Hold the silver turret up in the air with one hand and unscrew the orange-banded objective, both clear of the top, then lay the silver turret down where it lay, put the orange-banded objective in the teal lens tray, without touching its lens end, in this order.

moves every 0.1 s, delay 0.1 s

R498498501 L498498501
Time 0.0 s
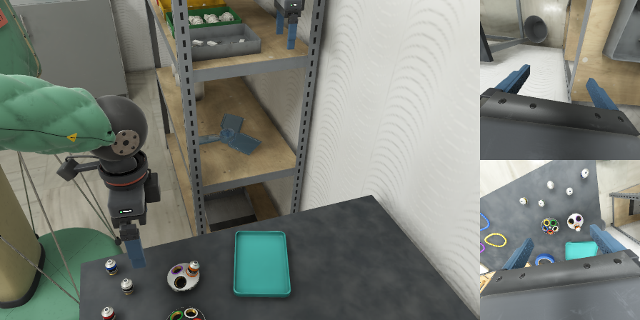C539 R460626352500600500482500598110e363509297 L533604519500600500481500598110e440566604

R499498501 L499499501
R499499501e508509496 L499499501e503501493
Re509508496 Le503499493
Re510506495 Le503496494
Re510506495 L498500501e503496493
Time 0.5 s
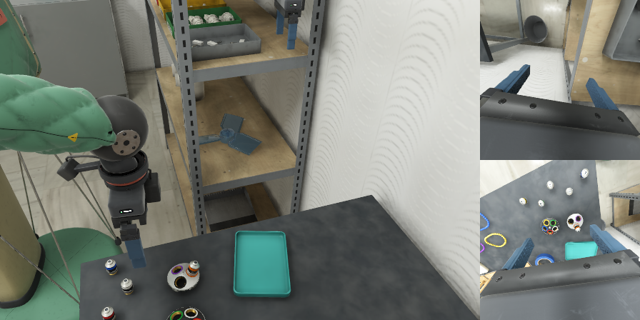C539 R460626352500600500482500598110e364508296 L533604519500600500481500598110e440565604

Re511504494 Le502494493
Re512505494 Le502494493
Re512505494 Le502492493
Re512505494 Le502492493
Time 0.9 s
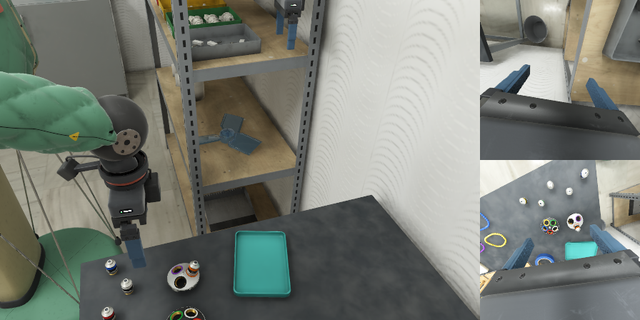C539 R460626352500600500481500598110e366506295 L533604519500600500481500598110e440562605

Re511505494 Le502491493
Re510507494 Le502492492
Re510507494 Le502492492
Re510507494 Le502491492
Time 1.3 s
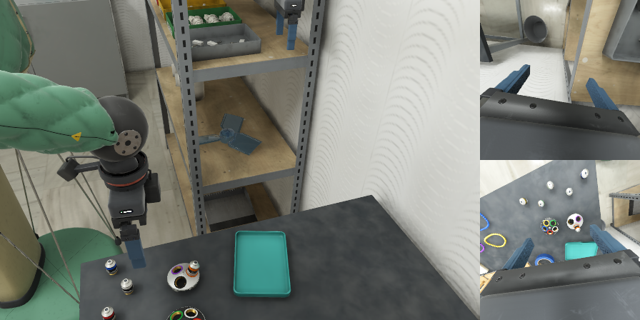C539 R460626352500600500481500598110e369503294 L533605519500600500481500598110e439557605

Re509508495 Le502492492
Re507509495 Le503494492
Re506510496 L499498501e503495491
Re505510496 Le503495491
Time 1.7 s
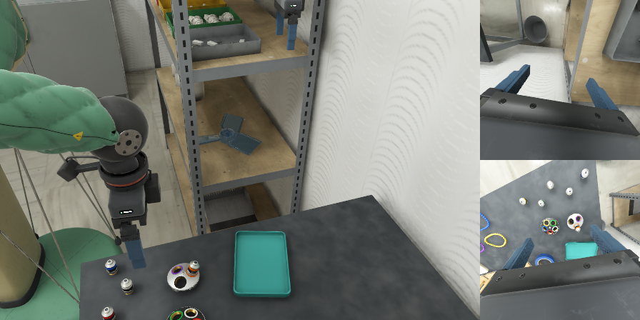C539 R460627352500600500481500598110e371501293 L533605519500600500481500598110e439553605

R498497500e504510497 Le503497492
Re504511497 L498498501e503499492
hold
hold
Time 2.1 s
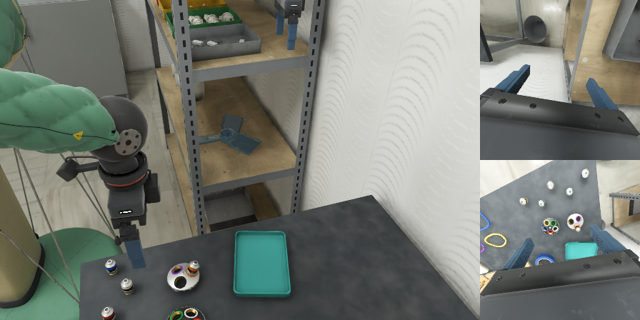C539 R460626352500600500481500598110e372500292 L533605519500600500481500598110e439551604

hold
hold
R499498501500500500478 L490495495496501502460
R499500501 L479493490490501505460
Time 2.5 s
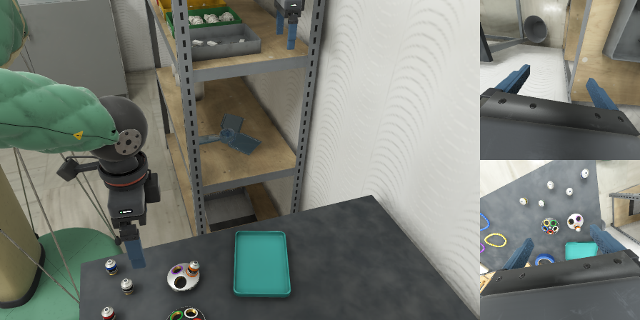C539 R460626352500600500481500598110e372500292 L533605519500600500481500598110e438551604

R498501502 L466489487484502508460
R497503502 L457484486479504510500
R498504503 L451479492475507510500e480525523
R499506503 L448476501473510509460
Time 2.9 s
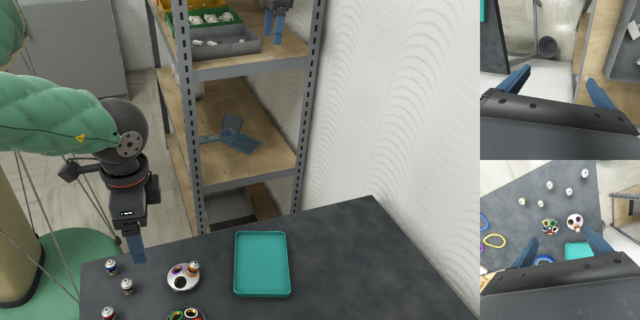C539 R460628352499600500482499598088e373502292 L521601513490597479484519597098e433558611

R499508503 L451475519473514506474
R499510503500499499500 L453477533473517502500
R499510504500492498500 L456481538476518497500
R500508504499483496500 L457486535481519493500
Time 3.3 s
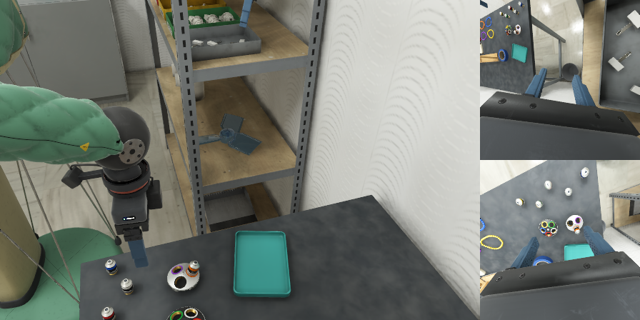C539 R460632354500600501481499598088e374506291 L500591519476582448499554584051e417569628

R501508503499476494500 L457490529484519491500
R502508503499472492500 L456493524486519490500e468512523
R502507503498470492500 L453495520486520488500e468511521
R502506504497470492500 L451496517487520486500
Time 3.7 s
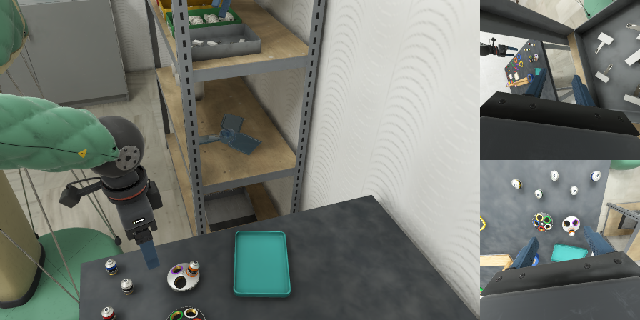C539 R460636355508600501451503587088e374507291 L482587531470571437528570565051e400575640

R501506504496470492500 L449499513487519486500
R501507504495470492500 L448501509487519486500
R502507504494471491500 L448504502488516488500
R503507505494471491500 L448506494489514490500
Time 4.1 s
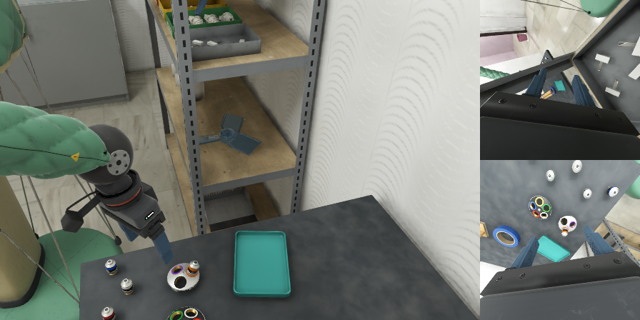C539 R462640356519598502419515556088e375507291 L461586535467566433559570540051e383580649

R503508505493471492500 L449508486490511492500e475513507
R503508505492471492500 L451510479490507494500e478513504
R503508505491471491500 L452513471491504497500
R502508505490472491500 L455514465493501499500
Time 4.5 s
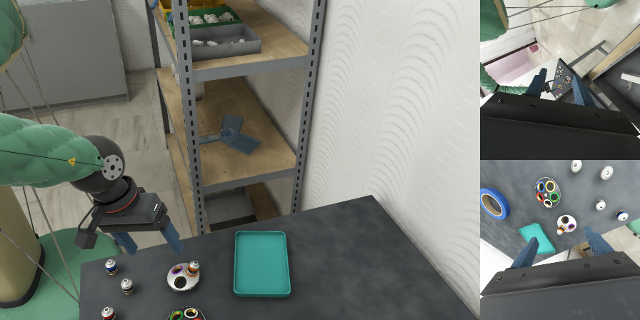C539 R463644358530595503405529514088e375509291 L440590529464560429573566519051e370586653

R502508506490472492500 L457516458493499501500
R502508506490474492500 L460518453493498501500
R502508505489476492500 L461519453491506494500
R502507505489477492500 L459520454487515486500
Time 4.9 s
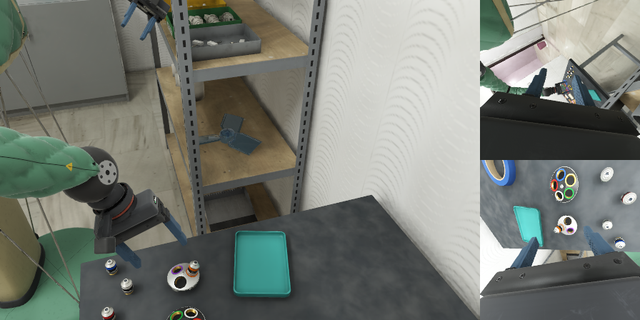C539 R465648360540591504413540471088e376513291 L422598511464553423573567512051e365596650

R502507505489477493500 L462520454485519481500
R502508506488477493500 L467521454485519480500e511537464
R503509506486477492500 L471522452485520479500
R503509506486477491500 L477523451486519479500
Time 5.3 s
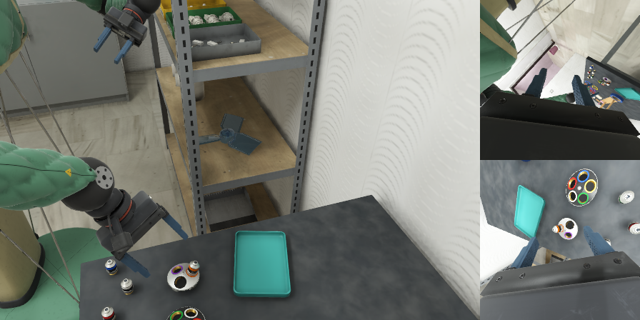C539 R467652363550586505437540433088e376521290 L406608488456547423587542476051e369616633

R503509506485476491500 L484523450486519480500
R503509507484476491500 L489523450486518480500
R503509507484477492500 L496523451487517481500
R502509507483478492500 L501523451488517482500
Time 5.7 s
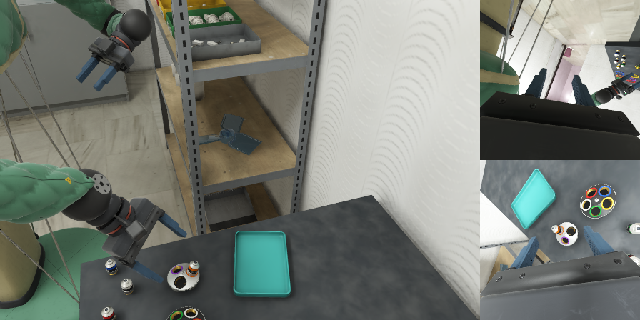C539 R468657365558581505466530411088e376527290 L400617468450545426585512449051e374627618

R502508505485481492500 L506519458490514485500
R502507505487483493500 L509516464492512487500
R502505505489487495500 L510512471494509490500
R501503505491490496500 L509509478495507493500
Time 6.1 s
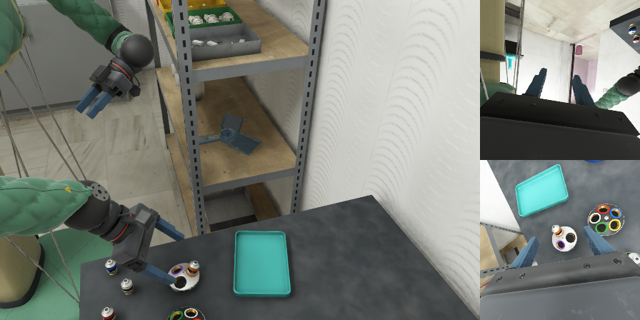C539 R470661367566575506497511401088e375536290 L403626449444547431571484432051e384634598

R500502504494493496500 L507506484496505495500
R499500502496496497500 L505503490498503496500
R499500501498498499500 L502501496
R499499500499499500500
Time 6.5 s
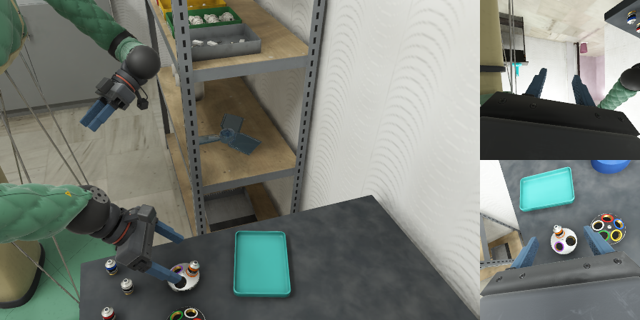C539 R471663368569572506509501400088e374540290 L407630441442548434564475427051e389636590

L499499501
hold
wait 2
R498498501
R497497501 L498498501
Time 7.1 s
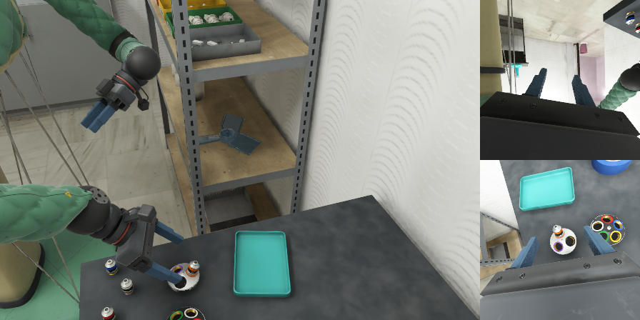C539 R471663368569572506509500400088e374540290 L407630441443548434564475427051e389636589

L497497502
R498497501
L499499501
hold
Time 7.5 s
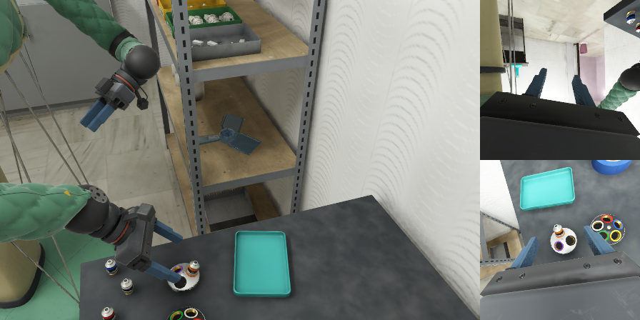C539 R470662368569572506509500400088e374539290 L407630441443548434564475427051e389636590

R499499501 L499499500500500500495
R500504501500499499500 L499499500499501499500
R500510501500498498500 L500500499498502498500
R500515501500498498500 L500501497498502498500
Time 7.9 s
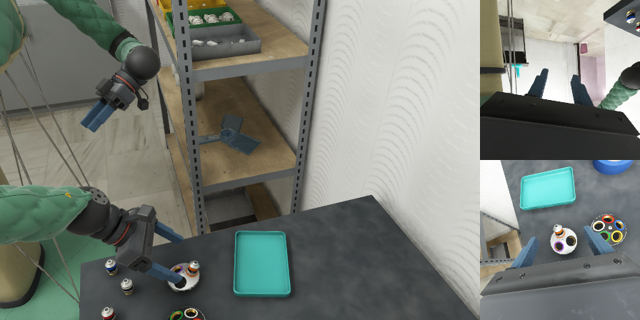C539 R471664368569572507510500401088e374541290 L407630441443548434563474427046e389636589

R501517501500499498500 L500501496498502497500
R501516501 L500501496498502497500
R501515501 L500501496498502497500
R501511501 L500501496498502497500
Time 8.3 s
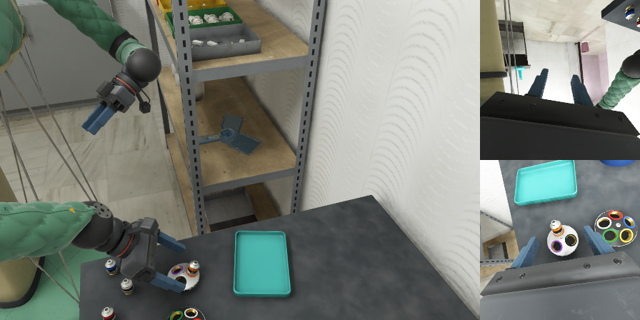C539 R472672369571570508512500401088e372551291 L407631439442548434559469425046e390636587

R501510501 L501501496498503496500
R500508501 L501502496498503496500
R500506501 L501502495497503496500
R500504500 L501502494497503496500
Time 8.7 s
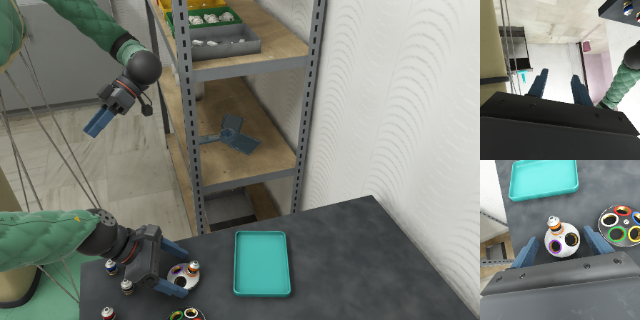C539 R472677369571570508512500401088e371556291 L409632436442550435554463424046e392636585

R500502500500500500460 L501502494497504496500
R499500501500499500460 L502502493497504496500
R499499501500499500460 L503502493496504495500
R499498501500500500490 L503503493496504495500
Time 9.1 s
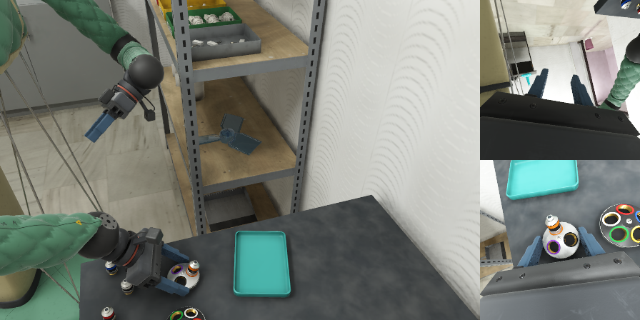C539 R473678369571570509513500401070e371557292 L410633434442550436548457423046e393636582

R499498501500500500490 L503503492496504495500
R499498501500500499490 L503503490496504495500
L503503490496504495500
R498494501 L504503490497505494500
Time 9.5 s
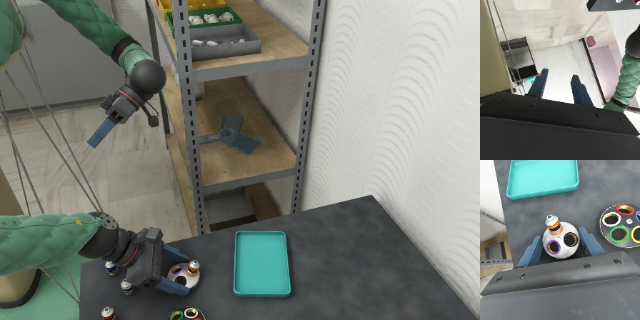C539 R473678369571570509512499401070e371557292 L411635429441550437539449423046e395636578

R497490501 L505503490496505494500
R493485502 L505503489495505494500
R490481503500500501500 L504504488495505494500
R488483503499498503500 L505504487496506493500
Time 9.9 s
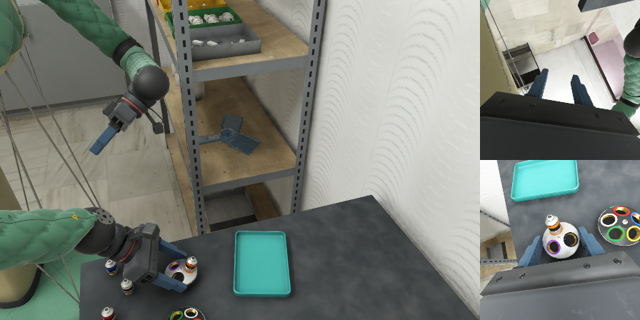C539 R471674369571570509512500401070e372554291 L414637425441552438529442424046e398636573

R488488503498495506500 L506504486495506493500
R486490504497492509500 L507504485495506494500
R484490504496491510500 L506504485495506494500
R482489506496491511500 L507504484495506493500
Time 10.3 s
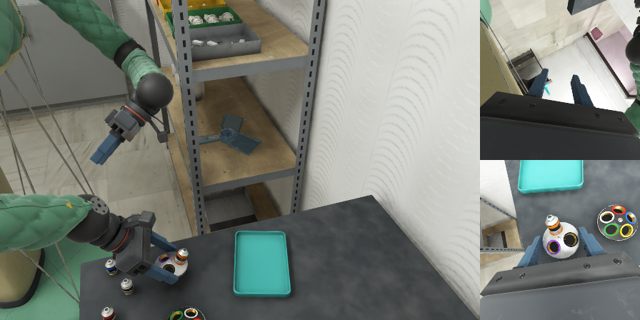C539 R465669371561579512522497403070e374541290 L418640417440553440514434427046e402635564

R480489506497491511500 L508504484495506493500
R478489506497491510500 L508504484494506493500
R476489507497490510500 L508504484494506493500
R474489507498490510500 L508505484495506493500
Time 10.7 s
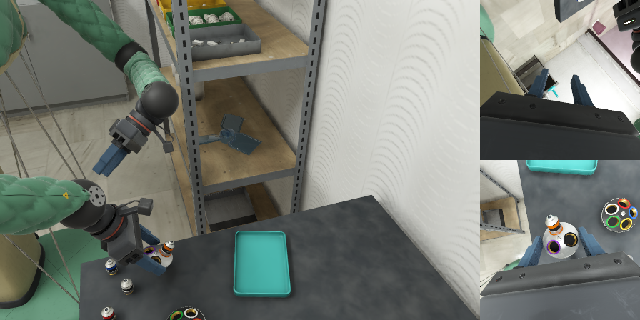C539 R458666372548587514534497406070e375534290 L421642411440554441502428431046e404635559

R473489507498490511500 L508504483495507494500
R471489507498490511500 L508504483495507494500
R470489508499490510500 L509504482495506494500
R468489509499490510500 L510504481495506493500
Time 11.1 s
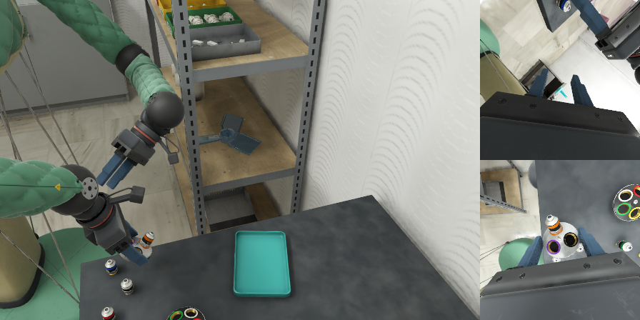C539 R446662375532593518548500412070e376526290 L425645403439556443489423437046e408633550

R466489510499490510500 L510504481494506493500
R466489509500490510500 L510503482495506494500
R468490508500491509500 L508503485496505495500
R472492507500493507500 L507502487496504495500
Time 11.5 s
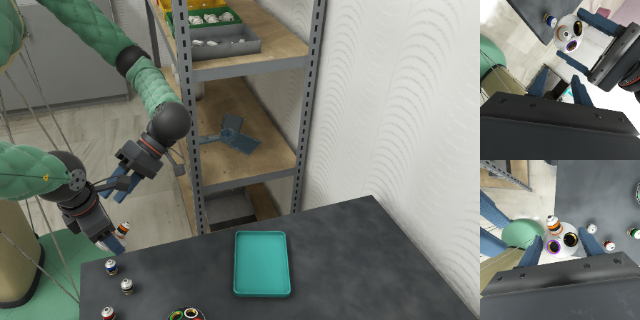C539 R433658378515597520560507420070e378517291 L430647395439557445476421444046e411631541

R476493507500494506500 L505502489497504496500
R482494505500495504500 L503500493498503497500
R487495503500497503500 L502499496
R492496502 L500499499
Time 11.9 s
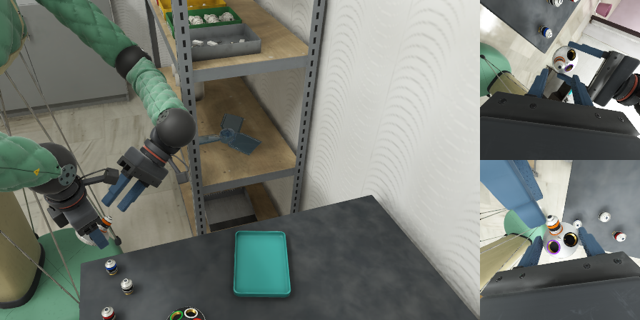C539 R424656380506598521565512425070e379512292 L433648391439558446470420449046e413629535

hold
R498498501500499500500
hold
hold
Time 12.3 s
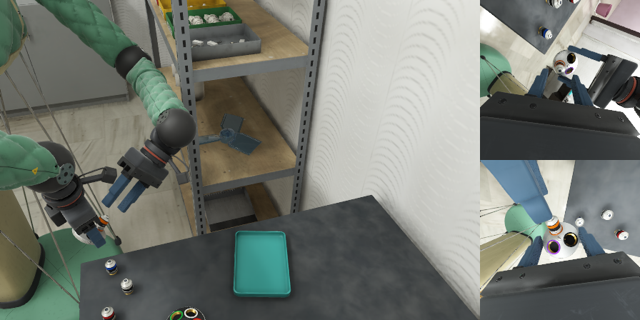C539 R423656380505598521566513426070e380511292 L433648391439558446470420449046e413629535

L496502497500500500495
L492506494500500501500
L489508492
L489508492
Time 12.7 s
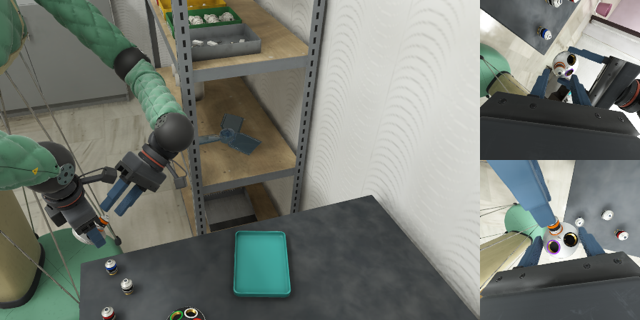C539 R423656380505598521566513426070e380511292 L431650389438557446470420448041e412629534

L489508493500499500500
L490506494500499500493
L492504495e500498491
L493503496
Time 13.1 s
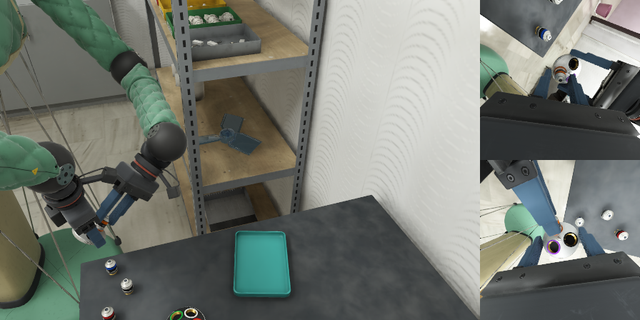C539 R423656380505598521566513426070e380511292 L427654385439557446471420448034e410631531

L495502497
L496501498500500500483
hold
L498499501502498502500
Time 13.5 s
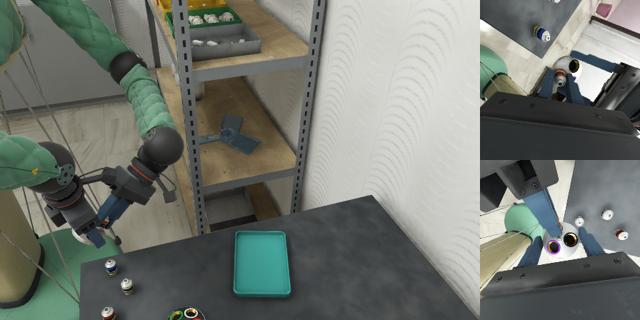C539 R423656380505598521566513426070e380511292 L426655384439557446471420448023e409631530

R499498502 L498499501510491508500
L498499501519483516500
L498499500527476523490
L498499500531472526500
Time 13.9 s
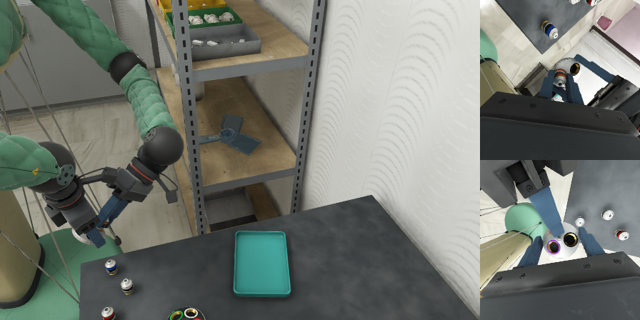C539 R423656380504598521566513426070e380511292 L426655384439557446495428430022e409632530

L498499500533470527500
L498499500533470528500
L498499500533469529500e501499494
L498499500532470528500
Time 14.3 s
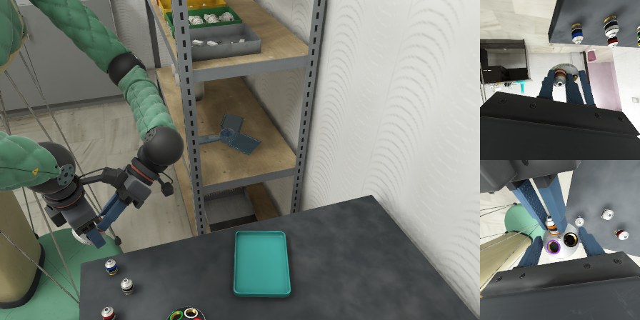C539 R423656380504598521566513426070e379511292 L426655384439557446552477418022e408632530

L498499500533470528500
L498499500533470528500
L498498500533470528500
L498498500533470528500
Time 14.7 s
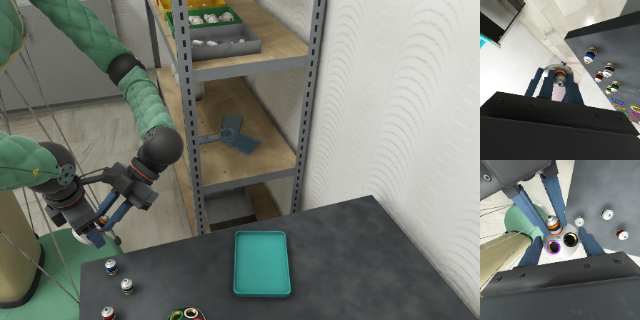C539 R423656380504598521566513426070e380511292 L426655384439558445579538452022e408633530

L498498500533470529500
L498499500533470529500
L498499500533470528500
L499498500533469528500e500499494
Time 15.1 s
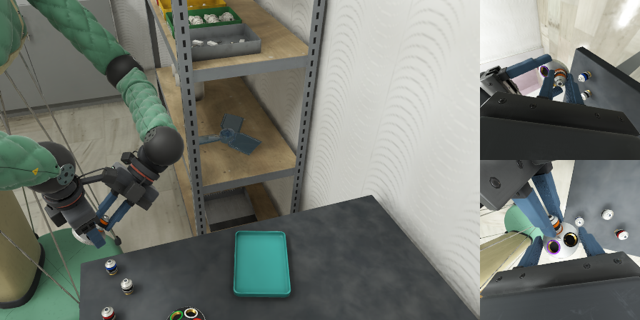C539 R423656380504598521566513426070e380511292 L426655384438557446561578514022e406634529

L499498501533469528500
L499498501532469528500
L499498501532470528500
L500498501532470528500
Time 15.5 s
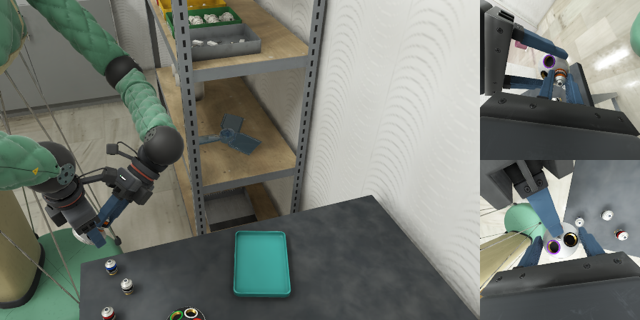C539 R423656380505598521566513426070e379511292 L426655384439557446507572569022e406634529

L500498501529473524500
L499498501524478520500e501498494
L499498501514487512500
L499498501505495504500
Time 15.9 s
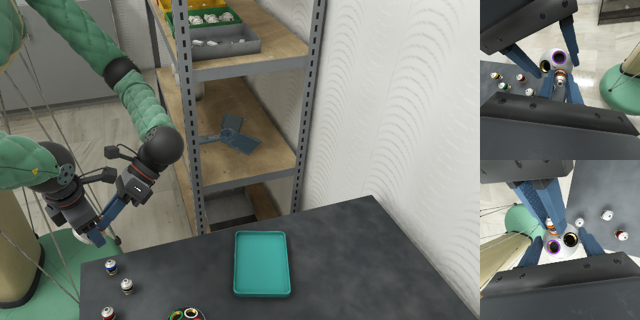C539 R423656380505598521566513426070e379511292 L426655384439557446460536584022e404635528

hold
hold
L499498501498502498511
L499499501494505495500
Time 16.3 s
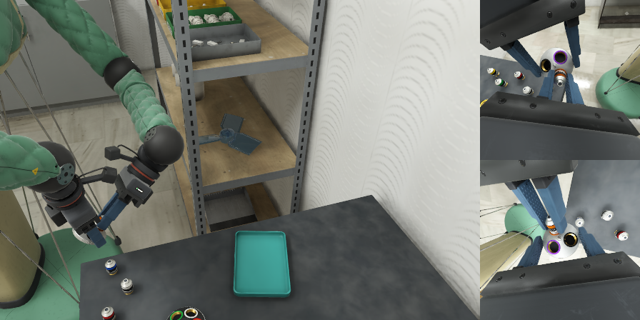C539 R423656380505598521566513426070e379511292 L426655384439558446458534584022e404635528

L499499501484515486500
L499499501473524477500
L499498500468529473500
L499499501467531472500
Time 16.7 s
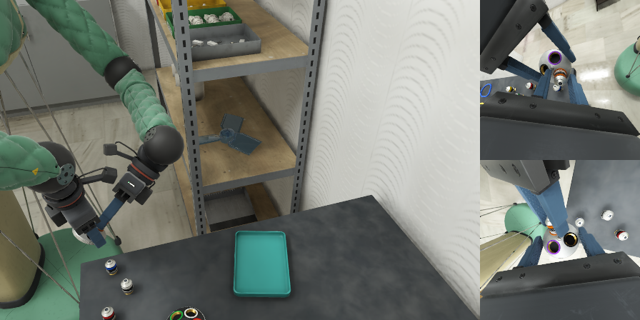C539 R423656380505598521566513426070e379511292 L426655384439557445499568573033e405635528

L499498501467530472500
L499499501467531472500
L498499500468530472500
L498498500467530472500
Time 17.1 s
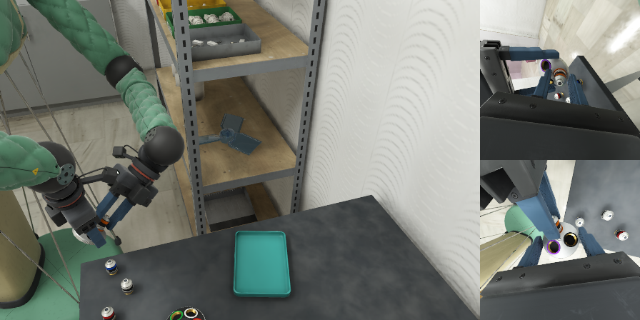C539 R423656380505598521566513426070e379511292 L426655384439557446555580523033e406634529

L499499501467530472500e506495497
L499499501467530472500
L499498501467530472500
L499498501467530472500
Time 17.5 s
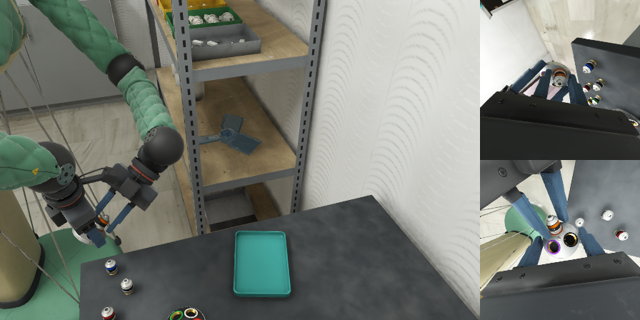C539 R423656380505598521566513426070e379511292 L426655384439557446578552467033e407633529

L499498501467531471500
L498499501468530472500
L498498500467530472500
L499499501467530472500
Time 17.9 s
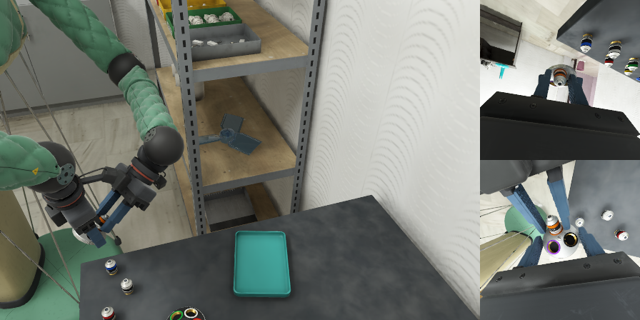C539 R423656380505598521566513426070e379511292 L426655384439557446562493422033e408632530

L499499501467530472500
L499499501467530472500e505495496
L498498500467530472500
L499498501469529473500
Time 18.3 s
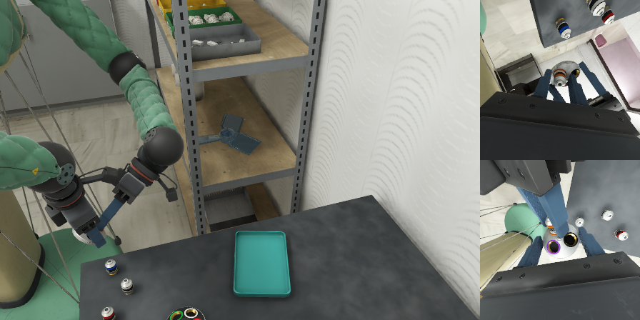C539 R423656380505598521566513426070e379511292 L426655384439557446509437423033e409632530

L499499501476522480500
L499499501485513488483
L498499500494505495500
L498498500500500500500
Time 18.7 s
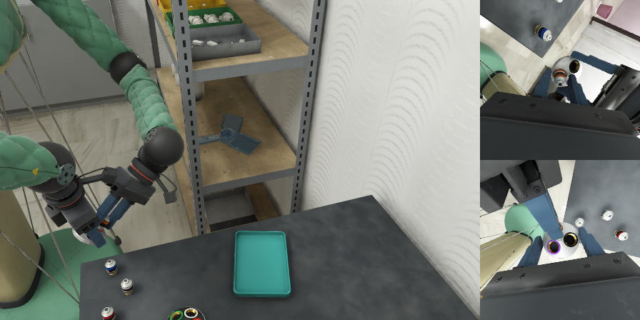C539 R423656380505598521566513426070e379511292 L426655384438557446472420447033e409631530

L499498501510491508500
L499498501519482516500
L499498501526476522500
L499498501531472526500
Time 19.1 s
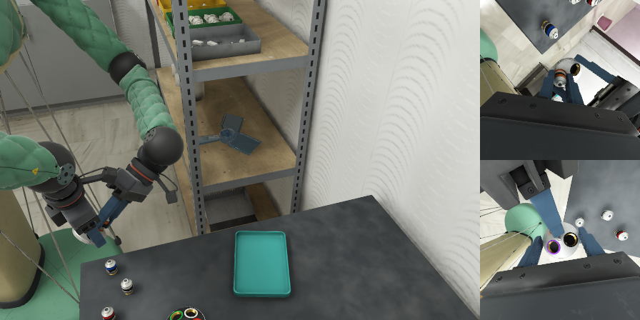C539 R423656380505598521566513426070e379511292 L426655384439557446503433426022e409632530

L499498501532470527490e502498494
L499498501532470528500
L499498501532471527500
L499498501532471527500
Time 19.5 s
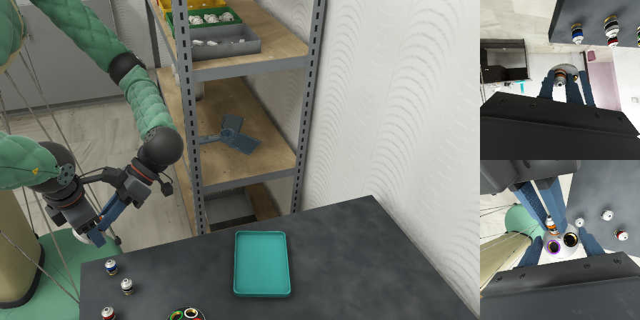C539 R423656380505598521566513426070e379511292 L426655384439557446551476417022e408632530

L499498500533469528500
R498498501500500500500 L499498501532470528500
R498498501 L499498501532470528500e501498493
L499499501533470528500
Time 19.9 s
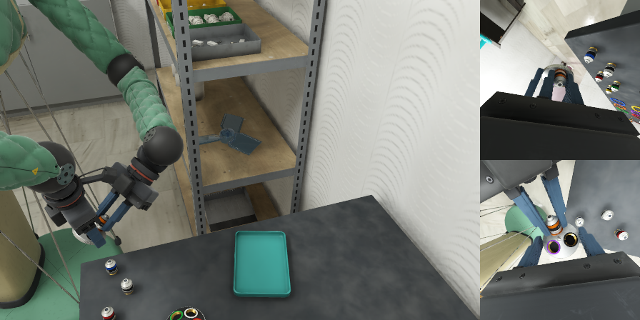C539 R423656380505598521566513426070e379511292 L426655384439557445579546459022e407633529

L499499501533470528500
L499498501533470528500
L499498501533470528500
L500497501532470528500
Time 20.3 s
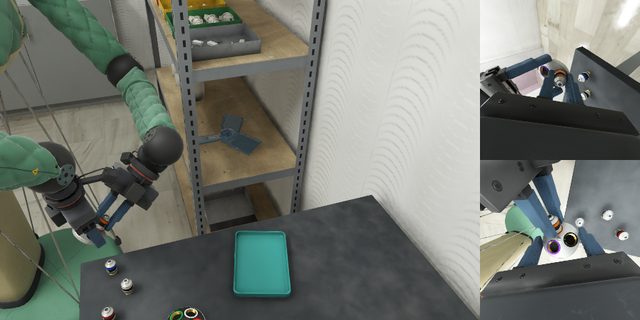C539 R423656380505598521566513426070e379511292 L426655384439558446555580523022e406633529

L500498502532470528500
L500497502532470528500e501499495
L500497502532470528500
L501497502532470527500
